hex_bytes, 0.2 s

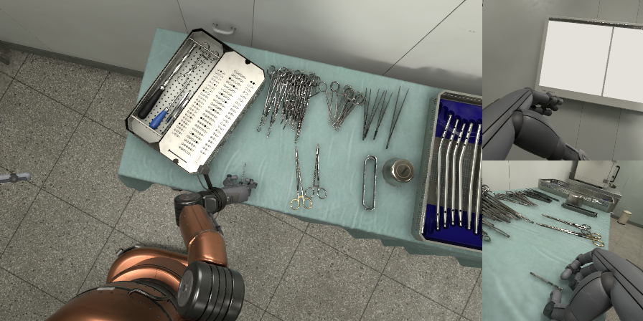R -1 1065 73, 11 83 54, 98 0 -21, 10, tips 14 24 90, 14 56 92, 6 36 62, -8 34 55. L -380 605 86, 81 35 47, 34 37 -86, 81, tips 13 10 103, 18 -89 104, 3 -89 105, -11 -90 102. Camera 1072, 0 99 11, 100 0 0

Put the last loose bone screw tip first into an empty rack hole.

7F5803837800800800E15800800800800800800800800800800800800800800800800800800000800800800800800800800800800800800800
